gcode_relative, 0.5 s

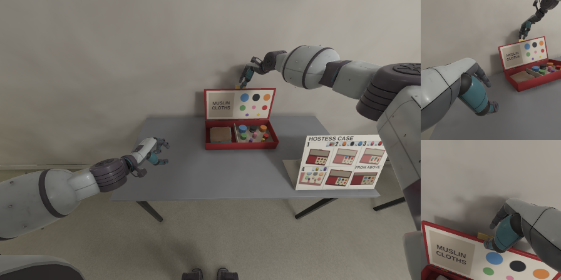R 989 -198 317, 13 40 -91, 99 0 14, 18, tips 21 31 154, 22 85 155, 9 54 93. L 523 211 198, 35 -40 -84, -93 -2 -38, 30, tips 21 -23 153, 22 -93 155, 9 -54 93. Base. Head 0 48. Camera 125 0 734, 67 0 -74, 0 -100 0

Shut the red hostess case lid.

T1 G91 G1 X-1.9 Y0.4 Z-6.3 A0.0 B0.0 C0.0 S18.6
